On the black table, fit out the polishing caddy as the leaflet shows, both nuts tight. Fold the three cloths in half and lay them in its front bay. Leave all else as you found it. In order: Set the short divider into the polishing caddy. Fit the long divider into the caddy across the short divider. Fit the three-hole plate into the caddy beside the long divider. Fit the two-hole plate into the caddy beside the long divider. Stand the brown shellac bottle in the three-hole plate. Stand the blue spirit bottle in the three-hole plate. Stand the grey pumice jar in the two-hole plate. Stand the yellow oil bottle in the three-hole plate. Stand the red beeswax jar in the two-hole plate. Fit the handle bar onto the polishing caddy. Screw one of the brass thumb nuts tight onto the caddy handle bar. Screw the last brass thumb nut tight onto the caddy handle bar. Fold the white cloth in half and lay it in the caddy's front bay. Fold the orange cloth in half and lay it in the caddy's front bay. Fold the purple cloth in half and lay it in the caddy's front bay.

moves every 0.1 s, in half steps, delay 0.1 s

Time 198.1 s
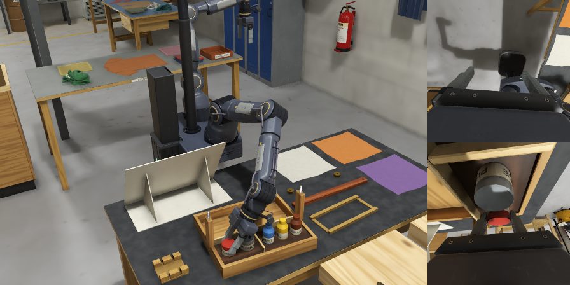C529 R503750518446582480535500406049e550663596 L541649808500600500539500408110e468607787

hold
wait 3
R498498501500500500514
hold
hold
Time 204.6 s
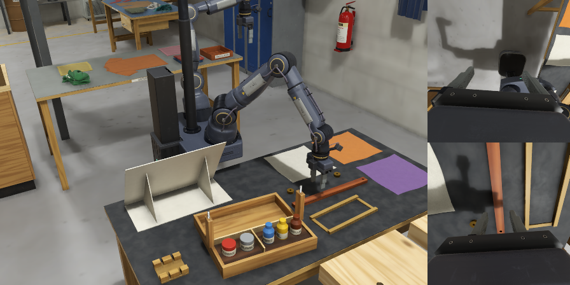C529 R602750605500600500544500410049e566630640 L541649808500600500539500408110e468607787

R557530529
R560536530
R557540529
R540538520
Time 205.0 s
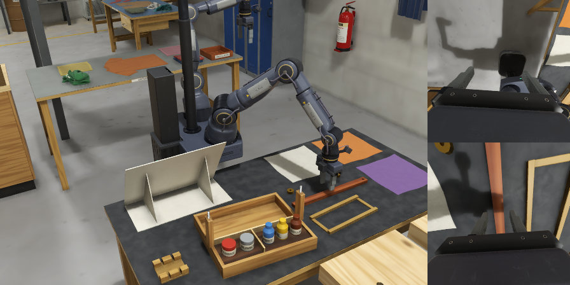C529 R613756611500600500544500410049e572637642 L542649808500600500539500408110e468607787

R522536510
R507530503
R501524502
R498516501
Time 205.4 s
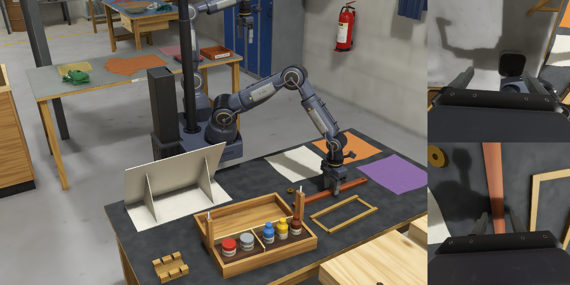C529 R618764613500600500544500410049e578645643 L541649808500600500539500408110e468607787

R498508501
R497502499
R497500499
hold
hold
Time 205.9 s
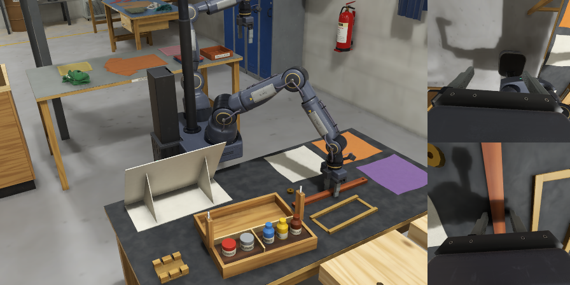C529 R618766613500600500544500410049e578646642 L541649808500600500539500408110e468607787

hold
R498498501500500500460
R498498501500500500460
R498498501500500500460
hold
R497498499500500500460
R499498498499500498470
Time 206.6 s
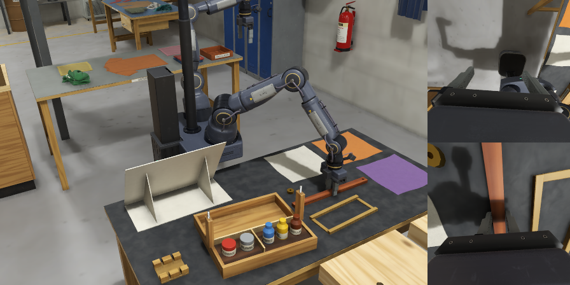C529 R618766613500600500544500410028e578646642 L541649808500600500539500408110e468607787

hold
hold
R498498501502500499500
hold
hold
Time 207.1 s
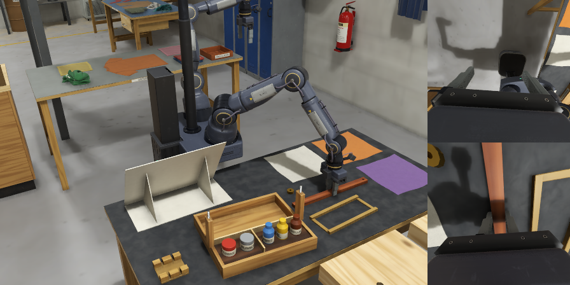C529 R618766613500600499544499410027e578646642 L541649808500600500539500408110e468607787

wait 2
R498492501
R498484501
R498470501
R497456499
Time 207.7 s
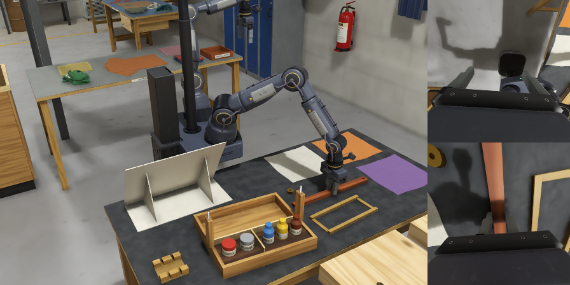C529 R618764613501600500544500410027e577644642 L542649808500600500539500408110e468607787

R495440499
R491428496e474456515
R474430488
R459438478
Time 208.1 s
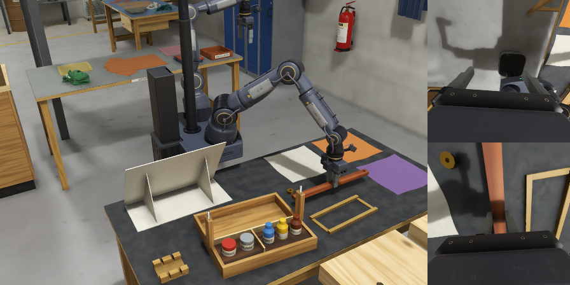C529 R617753612501600500544500410027e573637644 L541649808500600500539500408110e468607787

R442450465500502500500
R431454457500504500500
R425458456
R425460456501502502500
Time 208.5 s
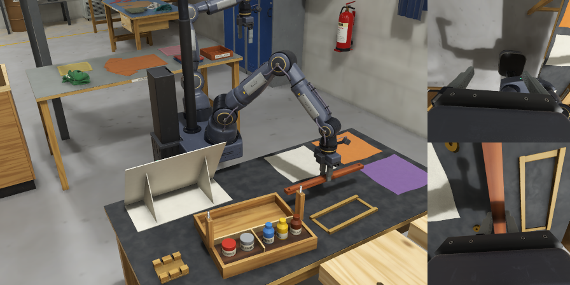C529 R604741605501600500542499409027e561625640 L541649808500600500539500408110e468607787

R426460453
R426460453498504501500
R425460456
R426460458500502500500
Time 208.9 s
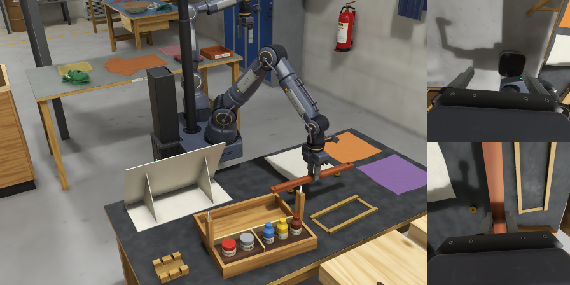C529 R591734596500600500541500409027e553620638 L541649808500600500539500408110e468607787

R425460456
R428460457500502500500
R428460457500504500500
R425460456
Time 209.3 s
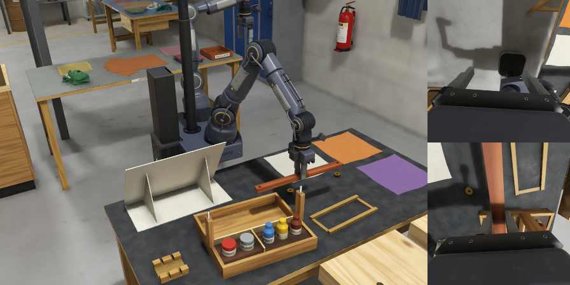C529 R574725586501600500539499408027e539614635 L542649808500600500539500408110e468607787

R427460455
R427460455500502500500
R429466451
R428472445498504501500
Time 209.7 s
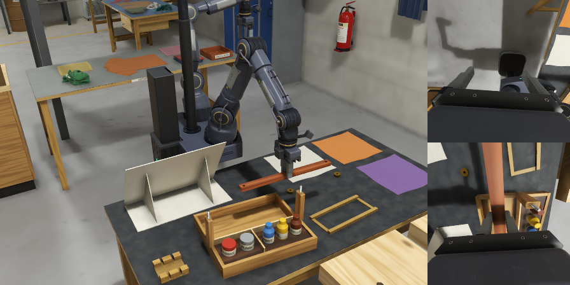C529 R559717577501600500538500407027e533612634 L541649808500600500539500408110e468607787

R433482438
R438490435
R439492429
R439494429500502500500
